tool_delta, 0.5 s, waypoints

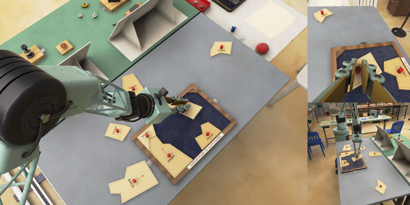R 100 1023 456, 65 69 32, 43 1 -90, 12. Base. Camera 1121, -3 91 42, 100 3 0

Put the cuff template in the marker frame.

R531498573471501527488 B500500500
